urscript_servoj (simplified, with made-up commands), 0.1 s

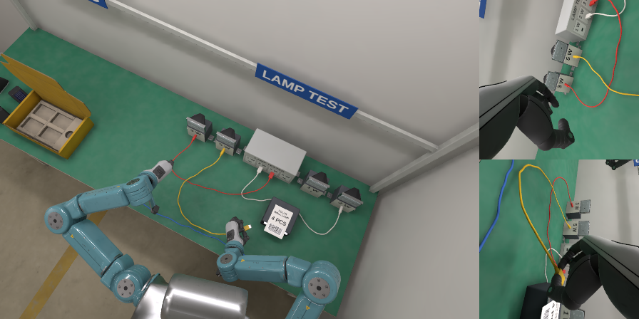R joints 146 7 -104 130 62 -82 66, 479 2 107, 49 -41 -77, 64 77 0, 5, tips 17 33 106, 18 61 108, 6 44 63. L joints 129 79 -74 130 75 -94 22, 506 375 191, 12 42 -90, -96 27 0, 15, tips 17 -26 106, 17 -68 107, 6 -43 74. Torso joints 88. Base. Camera 283 10 1289, 34 11 -93, 45 -89 6
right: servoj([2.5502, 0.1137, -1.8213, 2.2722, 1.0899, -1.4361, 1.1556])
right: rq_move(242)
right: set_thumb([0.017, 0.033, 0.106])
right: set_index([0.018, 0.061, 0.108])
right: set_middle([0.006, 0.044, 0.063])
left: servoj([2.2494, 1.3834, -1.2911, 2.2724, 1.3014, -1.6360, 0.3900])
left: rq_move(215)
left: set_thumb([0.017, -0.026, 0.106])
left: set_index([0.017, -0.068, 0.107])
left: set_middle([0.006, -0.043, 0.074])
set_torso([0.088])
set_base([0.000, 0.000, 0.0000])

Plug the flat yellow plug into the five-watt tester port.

right: servoj([2.5348, 0.1457, -1.8374, 2.2261, 1.0614, -1.3834, 1.0759])
right: rq_move(255)
right: set_thumb([0.018, 0.038, 0.104])
right: set_index([0.019, 0.055, 0.105])
left: rq_move(214)
